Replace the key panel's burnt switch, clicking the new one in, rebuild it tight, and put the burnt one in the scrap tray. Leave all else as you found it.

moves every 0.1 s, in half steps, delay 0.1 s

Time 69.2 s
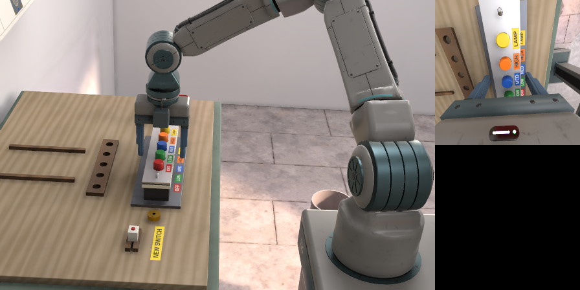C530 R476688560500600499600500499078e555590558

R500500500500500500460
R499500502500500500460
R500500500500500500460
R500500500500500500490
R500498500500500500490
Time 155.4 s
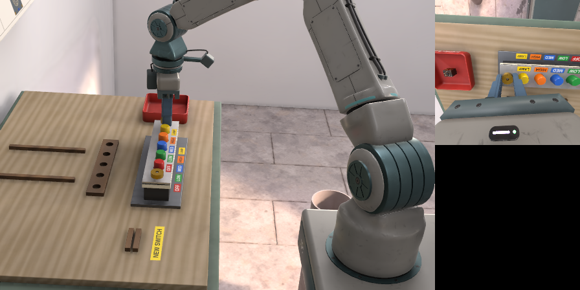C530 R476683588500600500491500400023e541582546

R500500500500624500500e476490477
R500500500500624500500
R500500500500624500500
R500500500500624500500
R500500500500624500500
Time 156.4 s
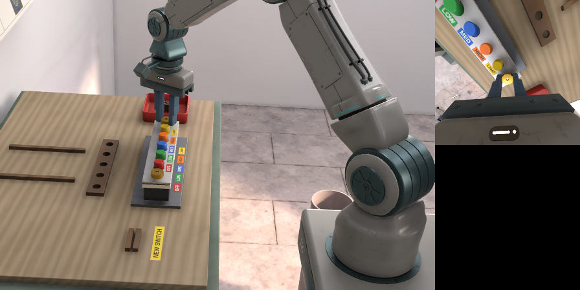C530 R476683588500600500425500566023e527579533

R500500500500576500500
hold
R500500500500506500500
hold
hold
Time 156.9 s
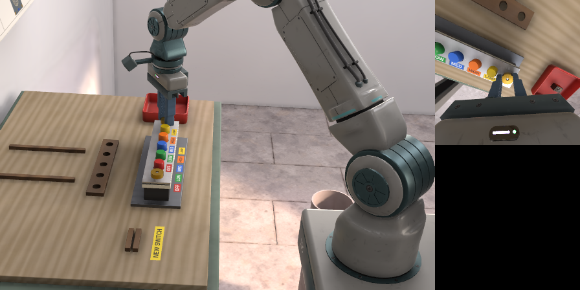C530 R476683588500600500451500587023e524579531

R500500500500450500510e516500514
R500500500500402500507
R501496503500378500500
R500492500500376500500
R500490500500376500500
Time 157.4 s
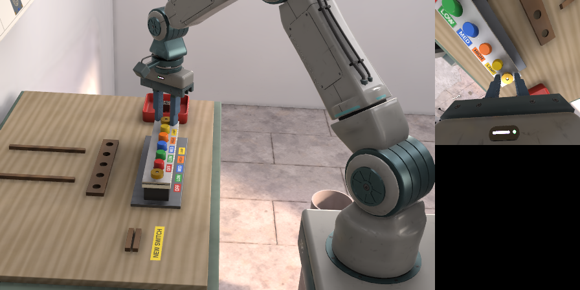C530 R476682588500600500404500529030e530579535

R502490501500376500500e532500524
R502490501500376500500e533500526
R500492500500376500500e531502526
R498494499500376500500e527506524
R500498500500376500500
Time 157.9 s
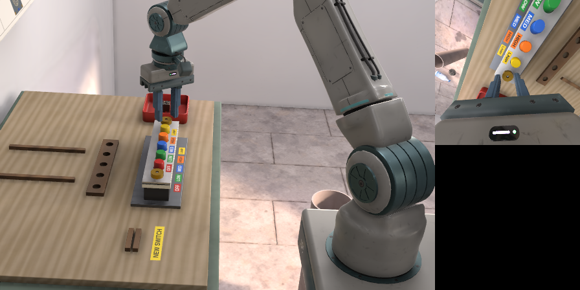C530 R476680588500600500431500428030e537580541

R501500498500376500500
R501500498500376500500
R500500500500376500500
R500500500500376500500e529516531
R502500501500376500500
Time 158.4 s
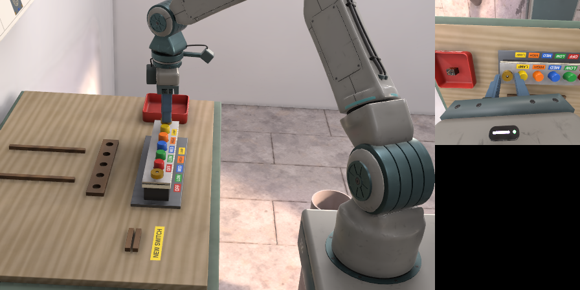C530 R476680588500600500533500405030e544583548

R500502500500376500500
R500506500500376500500
R500508500500376500500
R500508500500376500500e525528532
R500508500500376500500e525532532
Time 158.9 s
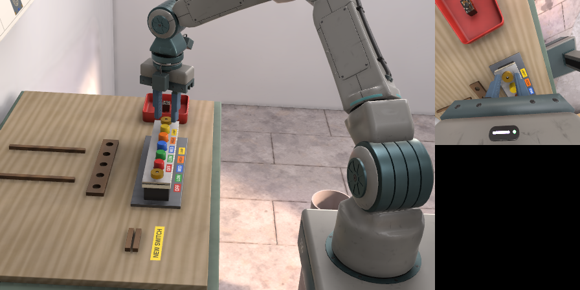C530 R476681588500600500599500486030e550588555

R500510500500376500500e524532529
R500510500500376500500e522530527
R501506498500376500500e521530526
R500502500500392500470
R500500500500474500500
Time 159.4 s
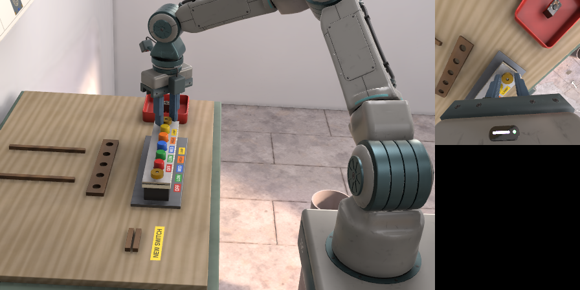C530 R476683588500600500560500580028e555596562

R498500499500562500500
R500500500500612500500
R500500500500622500500e483474477
R500500500500622500500
R500500500500622500500
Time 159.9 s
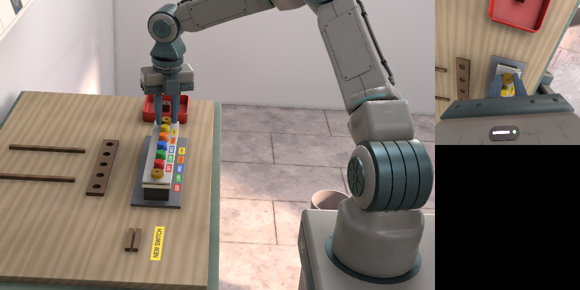C530 R476683588500600500600500500025e551591557

R500500500500622500500
R500500500502622501500e479478476
R500500500500622500500
R500500500500622500500
R500500500500622500500
